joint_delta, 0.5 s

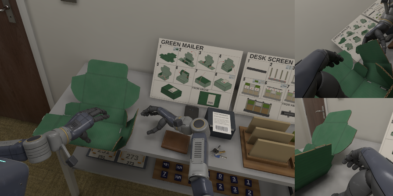R joints 55 73 -71 55 133 -68 -32, 604 -248 809, -8 75 -65, 86 38 34, 72, tips 15 4 125, 21 90 126, 4 90 125, -12 90 122, -27 90 109. L joints 24 71 -78 118 14 -66 57, 492 -67 870, 56 -30 -78, -63 46 -63, 96, tips 15 12 123, 21 -105 124, 4 -107 125, -13 -106 122, -28 -104 102. Torso joints 341. Base. Camera -58 -279 1568, 73 4 -68, 12 -99 6

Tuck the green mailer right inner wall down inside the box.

R348543487310501429527507t500496500i500503500m500503500r500504500l499505498 L374384421513145360668500t500500500m500500500r500501500l500500500 B500500500
